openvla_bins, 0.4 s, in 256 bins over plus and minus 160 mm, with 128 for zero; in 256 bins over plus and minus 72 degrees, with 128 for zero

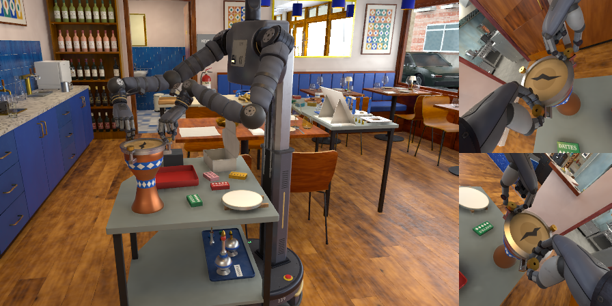R -423 -74 1477, -1 95 30, 47 27 -84, 20, tips 15 29 124, 24 64 125, 6 63 125, -10 41 57, -22 41 51. L -247 -61 1437, -1 95 31, 72 -21 67, 20, tips 15 -29 124, 24 -65 125, 6 -63 125, -10 -41 57, -22 -40 52. Base. Camera 666, 0 -95 -30

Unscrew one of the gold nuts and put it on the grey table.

128 128 128 128 128 128 13 128 130 127 127 127 128 128 127 128 127 130 127 128 128 128 128 128 128 128 116 124 67 126 144 133 129 117 130 129 118 131 128 128 129 128 128 129 128 128 128
